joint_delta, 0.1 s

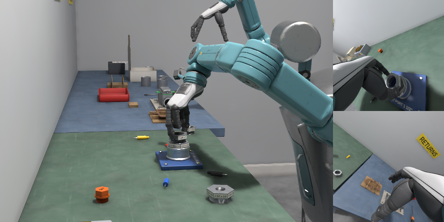R joints 170 60 -82 90 101 -115 33, 452 -360 307, 0 0 -100, 100 0 0, 96, tips 15 -12 123, 21 106 124, 4 106 125. L joints 150 29 -107 106 94 -109 127, 556 189 80, 0 0 -100, -50 -87 0, 28, tips 16 -16 124, 15 -73 125, 7 -45 63. Torso joints 76. Base. Camera 532 1425 397, 4 -98 -20, -100 -5 0

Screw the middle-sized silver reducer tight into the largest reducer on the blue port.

Rt500500500 L499513505518485513472485t501489498i501512498m500500500 B500500500
